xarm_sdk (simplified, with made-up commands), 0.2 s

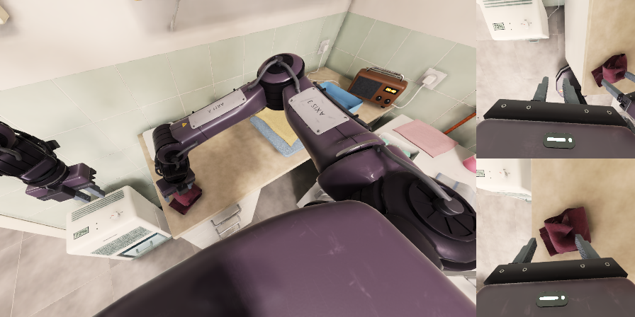R 436 51 931, 13 20 -97, 24 -96 -17, 79. L 481 262 1040, 0 0 -100, -9 -100 0, 28. Base. Camera 120 -32 1492, 51 -27 -82, -47 -88 0
right.set_servo_cartesian([436.2, 51.2, 930.8, -170.0, -9.9, 12.2])
right.set_gripper_position(608)
left.set_servo_cartesian([480.8, 261.7, 1040.4, 179.8, 0.0, -5.2])
left.set_gripper_position(220)
base.move(0.0, 0.0, 0.0)

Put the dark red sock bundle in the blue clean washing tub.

right.set_servo_cartesian([436.4, 50.4, 955.1, -170.7, -9.0, 7.3])
right.set_gripper_position(850)
left.set_servo_cartesian([480.7, 261.8, 1040.4, 179.8, 0.0, -5.3])
base.move(-0.1, 0.0, 0.0)
